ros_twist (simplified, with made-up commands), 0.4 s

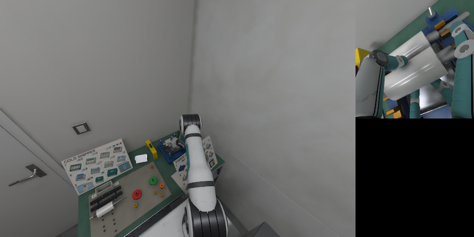R 708 -259 129, 71 0 -71, -71 -1 -71, 50, tips 0 -32 146, 89 -29 145, 20 27 146, -19 27 146, -89 -29 145. Base. Camera 17 136 1033, 67 -44 -60, -55 -83 0

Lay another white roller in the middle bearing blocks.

twist: {linear: {x: -0.001, y: -0.001, z: -0.047}, angular: {x: 0.02, y: 0.01, z: 0.00}}
gripper: {position: 0.034}
thumb: {thumb_x: 0.000, thumb_y: 0.000, thumb_z: 0.003}
index: {index_x: 0.000, index_y: 0.000, index_z: 0.000}
middle: {middle_x: 0.002, middle_y: 0.001, middle_z: 0.000}
ring: {ring_x: 0.000, ring_y: -0.003, ring_z: 0.000}
little: {little_x: 0.000, little_y: 0.000, little_z: 0.000}
cmd_vel: {linear: {x: 0.000, y: 0.000}, angular: {z: 0.000}}
